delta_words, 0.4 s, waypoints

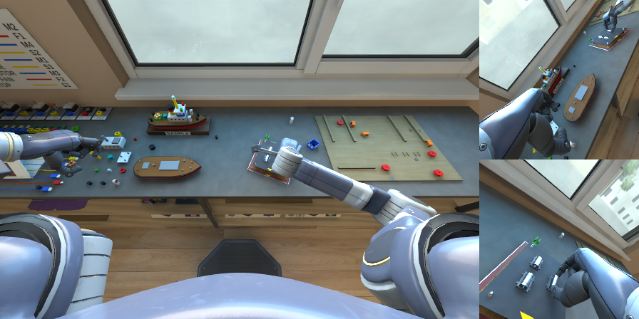R 176 574 386, 7 98 17, 38 -19 90, 10, tips 15 29 124, 15 64 125, 6 45 62, -11 43 56, -22 42 51. L -419 398 242, 1 100 0, -48 0 -88, 21, tips 17 -22 107, 17 -72 108, 6 -43 74, -10 -40 66, -21 -39 60. Base. Head 0 57. Camera 630, 0 84 54, 100 0 0

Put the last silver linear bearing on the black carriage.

R left 1 down 4 near 2 tipnear 2 tipleft 1 close 10t501510498i501490497m500500500r500500500l500500500 L right 0 tipaway 0 open 1t500500500i500500500m500500501r500500500l500501499 B500500500
